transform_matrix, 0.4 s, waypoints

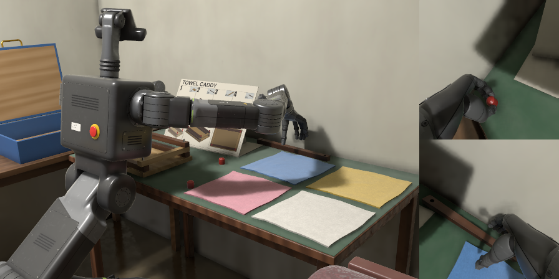R 678 -319 824, -1 1 -100, 99 -12 -1, 83, tips 15 -2 126, 21 96 126, 4 98 125, -12 96 121, -27 95 107. L 711 336 778, 0 0 -100, -91 42 0, 14, tips 15 -32 124, 24 -62 126, 6 -61 124, -10 -43 56, -22 -42 51. Base. Camera -843 -1183 1349, 73 62 -29, 64 -77 -3
right matrix: 0.121 0.993 -0.008 0.678 0.993 -0.121 0.007 -0.319 0.006 -0.009 -1.000 0.824; gripper: 0.083; thumb: 0.015 -0.002 0.126; index: 0.021 0.096 0.126; middle: 0.004 0.098 0.125; ring: -0.012 0.096 0.121; little: -0.027 0.095 0.107
left matrix: -0.424 -0.905 0.002 0.711 -0.905 0.424 -0.001 0.336 0.000 -0.002 -1.000 0.778; gripper: 0.014; thumb: 0.015 -0.032 0.124; index: 0.024 -0.062 0.126; middle: 0.006 -0.061 0.124; ring: -0.010 -0.043 0.056; little: -0.022 -0.042 0.051
base: 0.000 0.000 0.000

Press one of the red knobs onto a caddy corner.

right matrix: 0.121 0.993 0.004 0.682 0.993 -0.121 0.005 -0.314 0.005 0.003 -1.000 0.822; gripper: 0.070; thumb: 0.015 0.005 0.125; index: 0.021 0.090 0.126; middle: 0.004 0.090 0.125; ring: -0.012 0.088 0.121; little: -0.028 0.090 0.108
left matrix: -0.424 -0.906 0.003 0.711 -0.906 0.424 -0.001 0.336 0.000 -0.003 -1.000 0.779; gripper: 0.000; thumb: 0.019 -0.061 0.113; index: 0.021 -0.044 0.119; middle: 0.006 -0.048 0.118; ring: -0.010 -0.042 0.056; little: -0.021 -0.041 0.051
